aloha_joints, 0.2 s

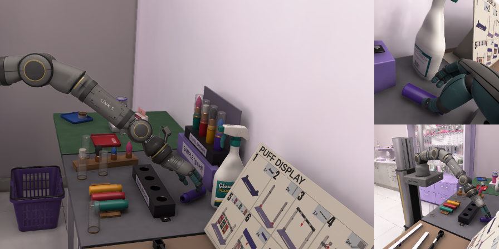R joints 16 72 -9 52 -18 8 73, 708 -242 50, 47 18 -86, 47 -88 7, 34, tips 13 16 104, 18 63 106, 3 63 105. Torso joints 519. Base. Camera 254 -1316 623, 35 88 -32, 94 -34 9
[0.282, 1.263, -0.165, 0.907, -0.316, 0.139, 1.273, 0.42, 0.013, 0.016, 0.104, 0.018, 0.063, 0.106, 0.003, 0.063, 0.105, 0.519, 0.000, 0.000, 0.000]

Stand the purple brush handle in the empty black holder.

[0.276, 1.342, -0.191, 0.853, -0.303, 0.114, 1.293, 0.42, 0.013, 0.016, 0.104, 0.018, 0.063, 0.106, 0.003, 0.062, 0.105, 0.519, 0.000, 0.000, 0.000]
